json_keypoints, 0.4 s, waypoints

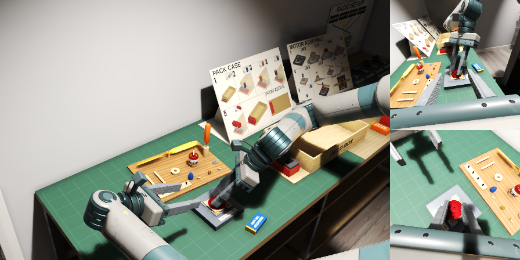R 546 -116 54, 53 14 -84, 24 -97 -1, 36. L 610 -9 137, -49 -79 -37, -85 53 0, 70. Base. Camera 392 681 835, 23 -80 -56, -95 -31 5
{"right": {"points": [482.6, -133.4, 154.5, 538.8, -89.3, 54.1, 552.5, -143.6, 53.6]}, "left": {"points": [668.3, 85.2, 181.8, 571.4, 14.1, 137.4, 647.6, -33.0, 137.0]}, "base": [0.0, 0.0, 0.000]}

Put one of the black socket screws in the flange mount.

{"right": {"points": [490.3, -131.8, 181.6, 546.5, -94.5, 79.2, 555.9, -144.7, 78.8]}, "left": {"points": [668.3, 85.6, 181.8, 571.4, 14.5, 137.4, 647.6, -32.6, 137.0]}, "base": [0.0, 0.0, 0.001]}
